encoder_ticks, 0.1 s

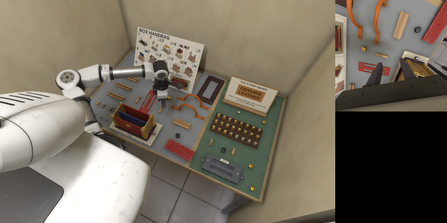R joints -62 102 92 117 79 84 6, 672 26 148, -2 0 -100, -86 -51 1, 47. Torso joints 674. Base. Camera 142 -304 1007, 47 27 -84, 44 -89 -4
1341,3210,3091,3376,2948,2999,2114,47,674,0,0,2048

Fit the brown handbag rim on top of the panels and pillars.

1460,3203,3123,3267,2957,2983,1975,47,674,0,0,2048
